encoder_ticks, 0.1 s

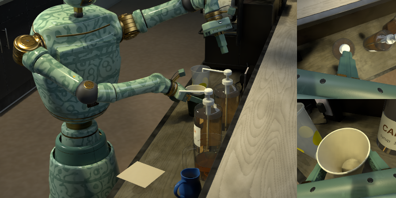R joints 74 -17 -87 65 -137 34 4, 458 336 79, 21 85 -49, 97 -24 -1, 78. L joints 136 57 -105 91 123 -97 64, 597 360 322, 45 1 -89, 3 -100 1, 0. Torso joints 253. Camera 1913 -942 964, -74 52 -42, 59 81 -4
2891,1852,1062,2790,487,2433,2090,78,3590,2698,849,3084,3446,946,2776,0,253

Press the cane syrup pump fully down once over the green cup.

2891,1851,1062,2791,485,2434,2091,77,3590,2698,849,3084,3446,946,2776,0,253
